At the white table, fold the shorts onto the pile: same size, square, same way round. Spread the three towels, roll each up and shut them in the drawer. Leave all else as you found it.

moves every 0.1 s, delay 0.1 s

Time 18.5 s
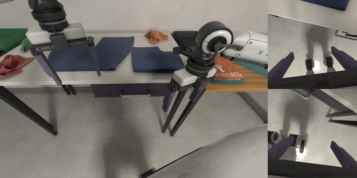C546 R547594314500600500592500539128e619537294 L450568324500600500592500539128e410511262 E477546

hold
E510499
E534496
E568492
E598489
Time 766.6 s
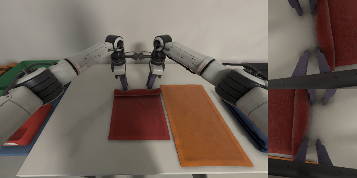C546 R522615361487599499499500600027e571552298 L488616360512599501501500400028e438552298 E500546

R501494490 L500493490
R501495490 L500494490
R500495490 L500496490
R499497490 L500497490
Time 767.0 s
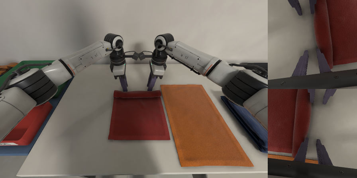C546 R522613357488599500499500600027e576552297 L488613356512599501501500400028e433552298 E500546

R500498489 L500498489
R500499489 L500499489
R500499489 L500500489
R500500489 L500500489
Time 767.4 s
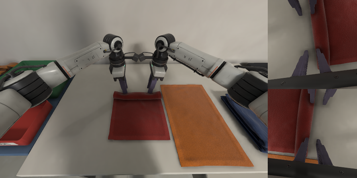C546 R522612352488599500499500600026e580553296 L489612352512599500501500400028e429553297 E500546

R500500489 L500499489
R501500489 L500500489
R500500489 L500500489
R500500489 L500500489
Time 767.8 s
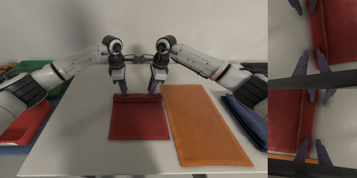C546 R522612347488599500499500600027e584554295 L488612346512599501501500400028e425555296 E500546

R500500490 L500500490
R500500492 L500500492
R500500494 L500500494
R500500496 L500500496
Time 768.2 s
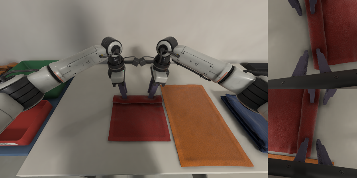C546 R522612343488599500499500600027e586555294 L489612343512599500501500400028e423556296 E500546

hold
hold
hold
hold
hold
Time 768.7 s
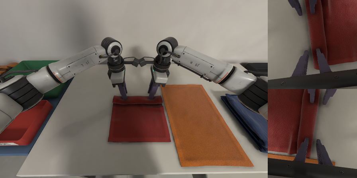C546 R522612343488599500499500600027e587555294 L488612342512599500501500400028e422556295 E500546

R501501499 L500500499
R501501498 L500500498
R501500496 L500500496
R500499493 L500499493
R500499492 L500499492
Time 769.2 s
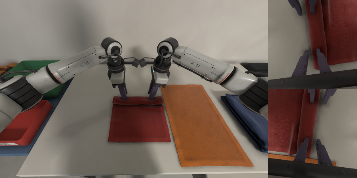C546 R523612341488599500499500600027e587555293 L489612341512599500501500400028e422556295 E500546

R500499492 L500499492
R500499492 L500500492
R500500493 L500500493
R500500494 L500500494
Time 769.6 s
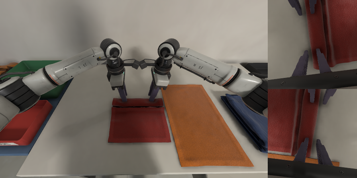C546 R523611338488599500499500600027e589556292 L489611337512599500501500400028e420556295 E500546

R500500496 L500500496
R500500498 L500501498
hold
hold
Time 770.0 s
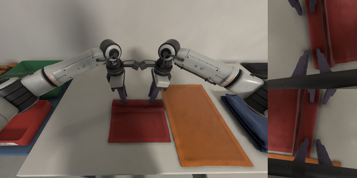C546 R523612336488599500499500600027e590556292 L489612336512599500501500400028e419557294 E500546

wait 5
R500501501 L500500502
R500502504 L500501504
R500502506 L500502506
R500501507 L500502507
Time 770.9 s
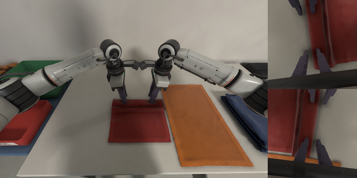C546 R523612338488599500499500600027e590556292 L489612337512599500501500400028e420557295 E500546

R500500508 L500500508
R500500508 L500500508
R500500508 L500500508
R500500509 L500500508
